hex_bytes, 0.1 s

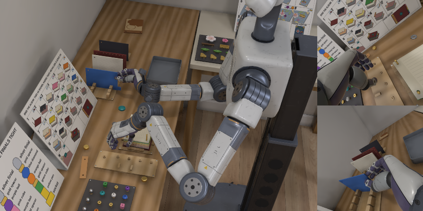R -115 1234 1592, -92 27 27, 27 -3 96, 7, tips 15 36 124, 21 58 125, 4 58 125, -13 58 121, -27 61 109. L -70 1230 1170, 0 100 0, 99 0 -17, 31, tips 15 -24 125, 21 -70 126, 4 -70 126, -12 -70 122, -28 -72 110. Base. Camera 1325, 4 66 75, 100 -6 0

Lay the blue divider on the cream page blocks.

7FF804807800800800FC68018198008007E78008007E18008007EC8008007EB800800800800800800800AD9800800800800800800800800800800800800800800800800800800
